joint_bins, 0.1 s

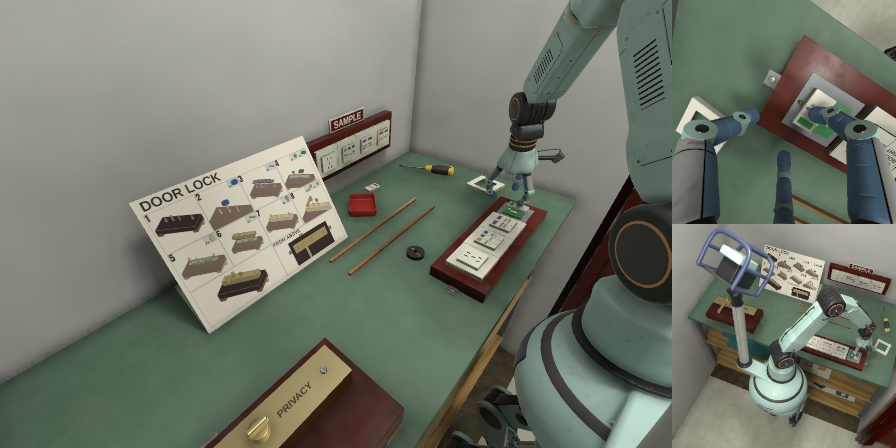R joints 44 28 112 -2 30 -137, 314 -350 67, -1 -13 -99, -11 99 -13, 64, tips 0 -40 147, 35 19 148, -35 20 146. Torso joints 288. Base. Camera 27 482 547, 65 -47 -60, -63 -78 -6

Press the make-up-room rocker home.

127 125 129 130 128 125 101 128 133 128 124 124 127 133 125 128 128 128 128 128
